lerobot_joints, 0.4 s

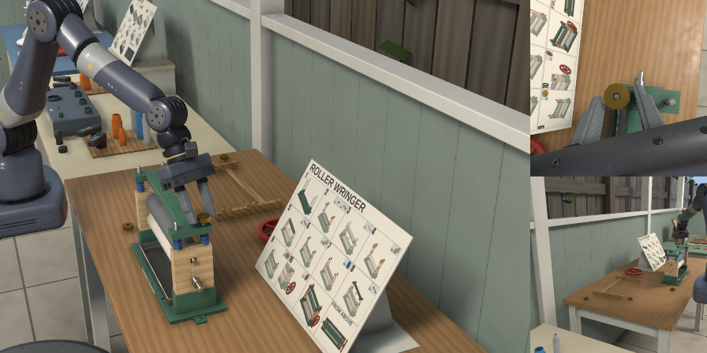R joints 53 41 75 -12 39 -157, 398 -502 232, 16 -43 -89, -94 -35 0, 39. Torso joints 532. Base. Camera 15 -1758 898, 35 84 -41, 92 -39 -1
{"j1.pos": 53.4, "j2.pos": 40.9, "j3.pos": 74.5, "j4.pos": -11.7, "j5.pos": 39.1, "j6.pos": -156.7, "grip.pos": 35, "t1.pos": 532.0, "forward.pos": 0.0, "left.pos": 0.0, "turn_left.pos": 0.0}

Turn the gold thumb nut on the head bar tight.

{"j1.pos": 55.7, "j2.pos": 50.9, "j3.pos": 52.5, "j4.pos": -1.7, "j5.pos": 69.7, "j6.pos": -165.9, "grip.pos": 35, "t1.pos": 531.9, "forward.pos": 0.0, "left.pos": -0.1, "turn_left.pos": 0.0}
